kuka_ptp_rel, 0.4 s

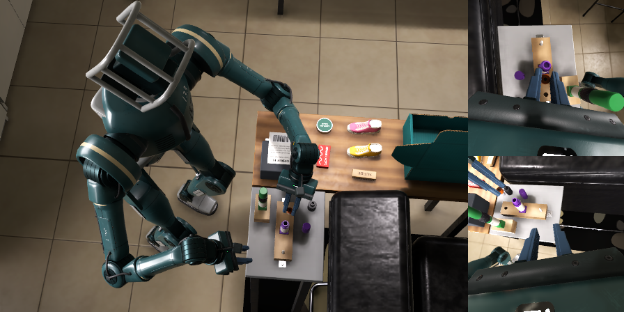R joints 29 37 -12 121 -119 92 -7, 476 -186 1001, 46 47 -76, 72 -69 1, 26. L joints 46 17 -39 94 -118 89 -30, 506 18 940, 12 -54 -83, -98 -20 -1, 16. Torso joints 402. Base. Camera 727 -550 2691, -24 33 -91, 84 54 -3

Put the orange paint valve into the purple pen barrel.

L: PTP_REL {A1 1.12, A2 -3.43, A3 -2.34, A4 -3.43, A5 -1.99, A6 -1.94, A7 0.62}
L: GRIP(0.4)
